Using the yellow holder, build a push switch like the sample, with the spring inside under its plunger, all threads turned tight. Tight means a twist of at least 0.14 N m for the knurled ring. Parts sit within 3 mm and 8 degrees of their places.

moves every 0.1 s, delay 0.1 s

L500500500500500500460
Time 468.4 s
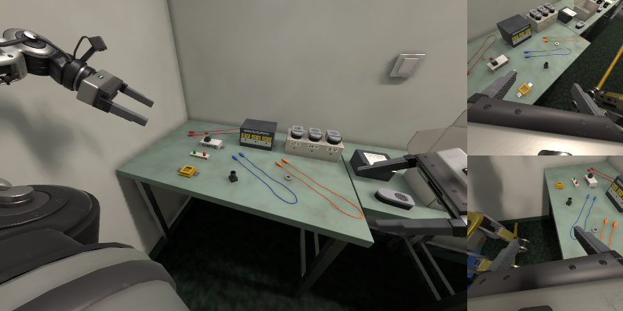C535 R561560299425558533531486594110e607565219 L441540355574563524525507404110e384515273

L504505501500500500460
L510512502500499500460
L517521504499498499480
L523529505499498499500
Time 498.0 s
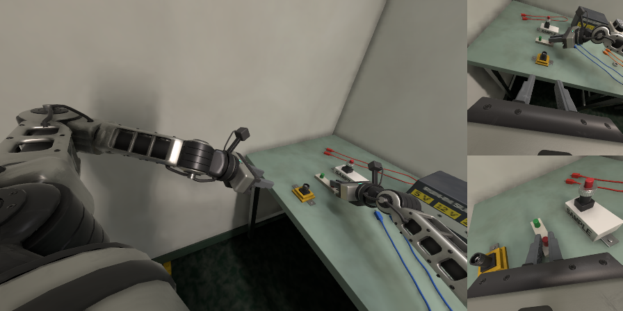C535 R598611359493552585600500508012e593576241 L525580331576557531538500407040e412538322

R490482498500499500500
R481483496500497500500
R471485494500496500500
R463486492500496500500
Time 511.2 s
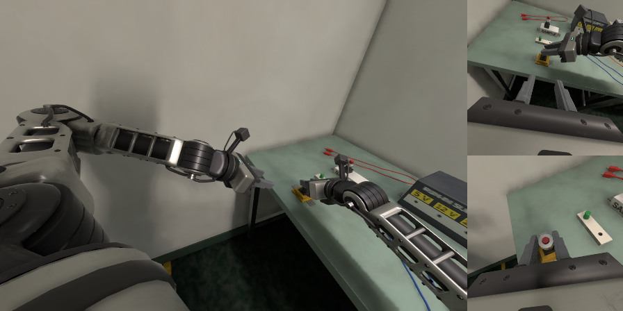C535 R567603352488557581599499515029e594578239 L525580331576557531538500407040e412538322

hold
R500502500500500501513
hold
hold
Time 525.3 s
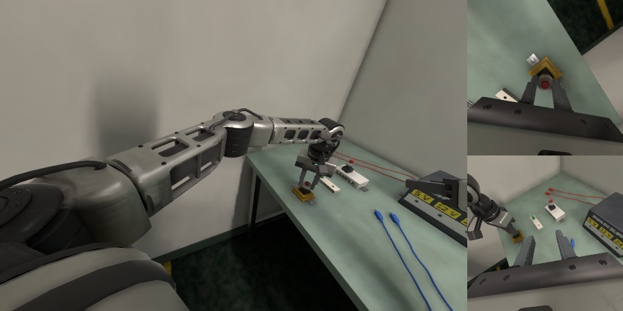C535 R608567314505557582600500494042e618561203 L568607351499600500421499562029e500542327

L501501500500512500500
hold
hold
L501501500500499499513
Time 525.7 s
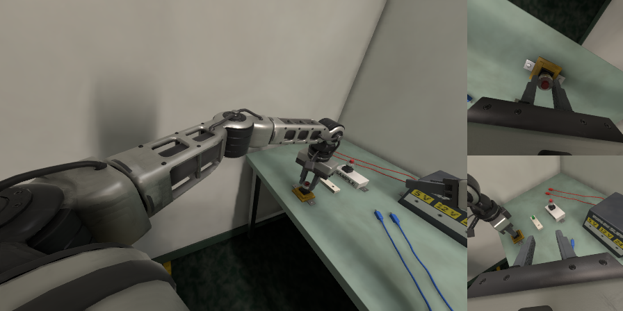C535 R608567314505557582600500494042e618561203 L568607351499600501443499582029e501542327

hold
hold
hold
L499499500500497500500
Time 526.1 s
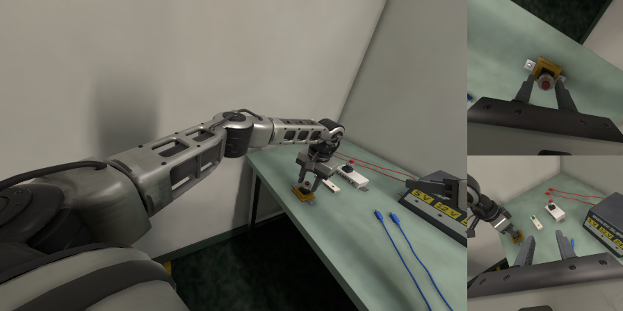C535 R608567314505558582600500494042e618561203 L568607351500600501442500581042e500542327

L499499500500478500500e500496500
L500500500500456500500
L500501500500447500500
L500501500499445500500
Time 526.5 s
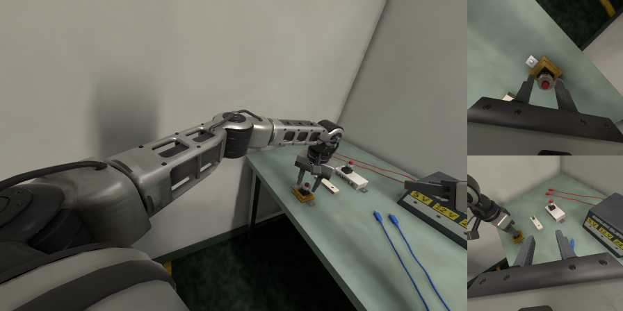C535 R607567315505557582600500494042e617560203 L568607351500600501419500558042e500541327

L500499500500445500500
L500499500500445500500
L500500500500445500500
L500500500500445500500
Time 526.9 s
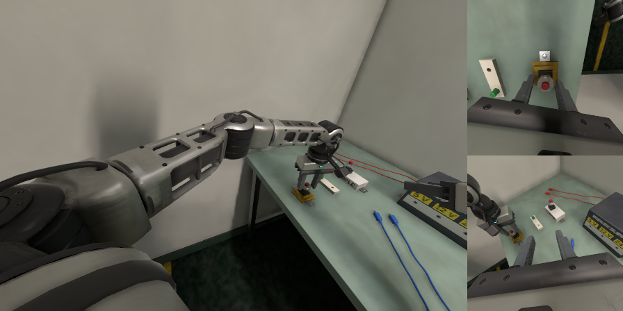C535 R608567315505558582600500494042e617560203 L568607351500600500402500479042e501541327

L500500500500446500500
L500500500500446499500
L501500500500445499500
L500500500500445500500
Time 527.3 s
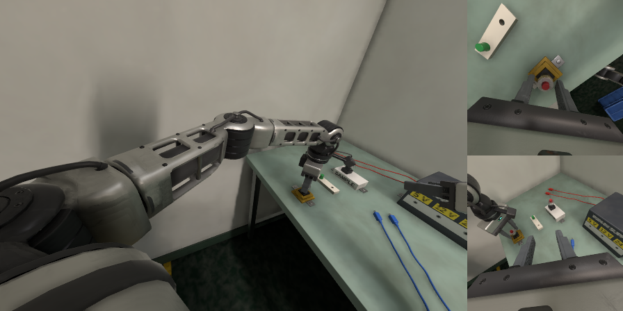C535 R608567315505557582600500494042e617560203 L568607351500600500448500414042e500541327

L500500500500445501500e501496499
L500500500500445500500
L500499500500445500500
L500499500500445500500
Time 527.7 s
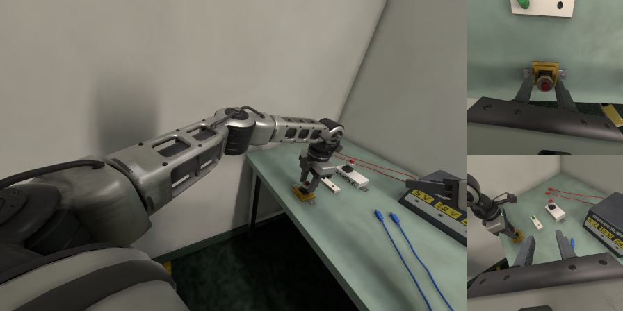C535 R608567314505558582600500494042e618561203 L568607351500600500529500404042e501540327

L500501500500446500500
L500501500500446500500
L500500500500445500500
L500499500500445500500
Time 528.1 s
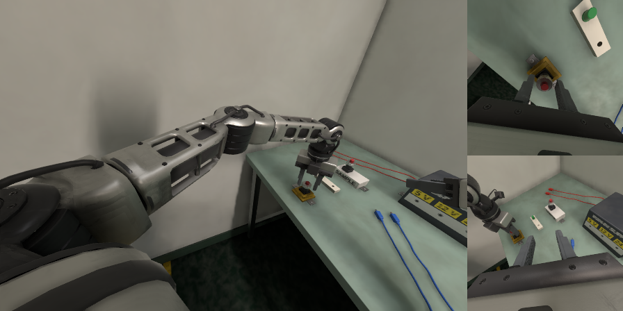C535 R608567314505557582600500494042e618561203 L568607351500600500590500456042e501540327

L500500500500445500500
L500500500500445500500
L500500500500445500500
L500500500500446500500
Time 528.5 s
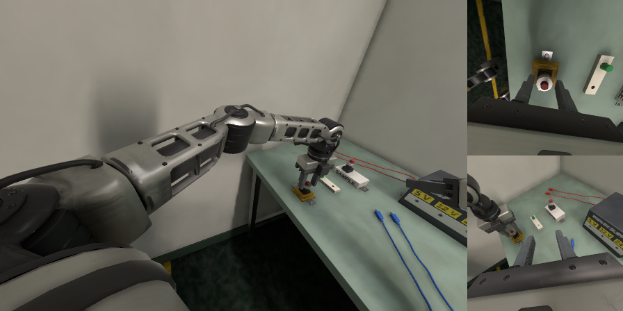C535 R608567314505557582600500494042e618561203 L568607351500600500593500537042e501539327

L500500500500446500500
L500500500500449500500
L500500500500468500500
L500500500500488500500
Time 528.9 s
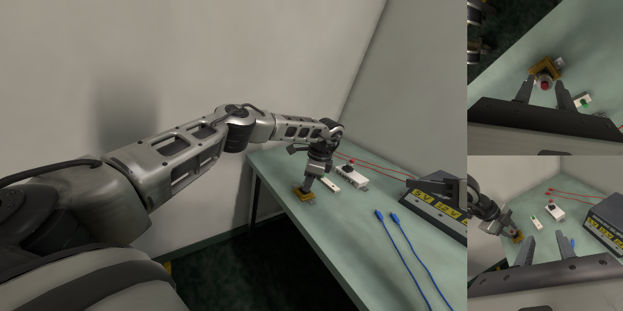C535 R608567314505558582600500494042e618561203 L568607351500600500539499592042e501539327

hold
hold
L500500500500501500481
hold
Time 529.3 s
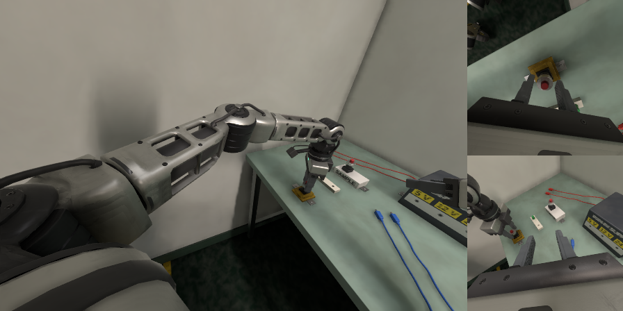C535 R608567314505557582600500494042e618561203 L568607351500600501528499596042e501539327

hold
hold
L500500500500504500491
L500500500500523500500
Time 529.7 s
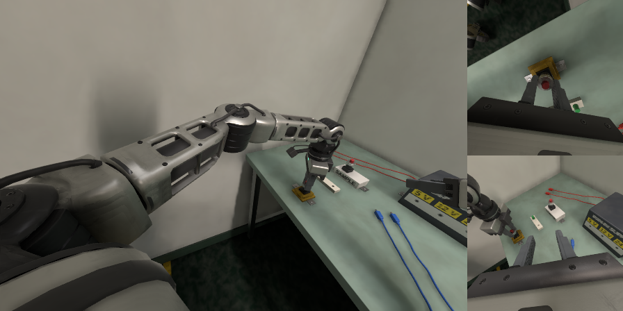C535 R608567314505557582600500494042e618561203 L568607351500600501529499596029e501539327

L500501500500543500500
L500501500500553500500
L500501500500555500500
L500501500500555500500
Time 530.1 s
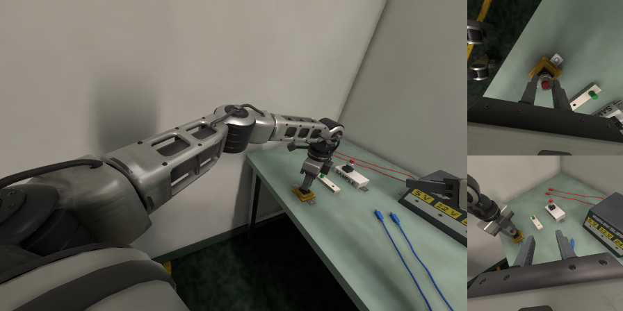C535 R608567314505557582600500494042e618561203 L568607351500600500574500567029e501539327

L500501501500555500500
L501501501500555500500
L501501501500555500500
L501501501501555500500
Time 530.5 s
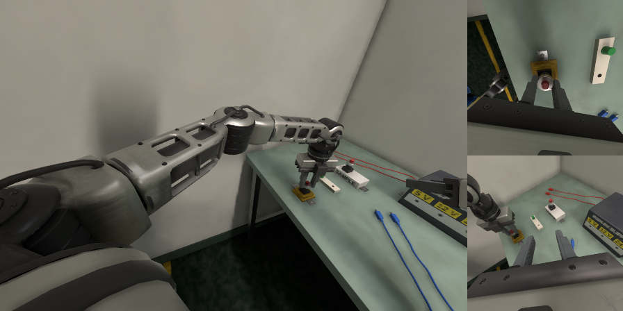C535 R608567314505557582600500494042e618561203 L568607350500600499600500491029e501540327

L501501501501555499500
L501501500500555499500e499499501
L501501500500555499500
L501501500500555500500
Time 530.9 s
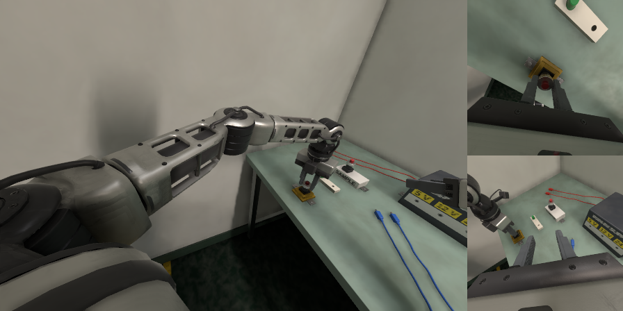C535 R608567314505557582600500494042e618561203 L568607351500600500561500420029e501540327

L501501500500555500500
L501501500500555500500
L501501500500555499500
L501501500500555499500
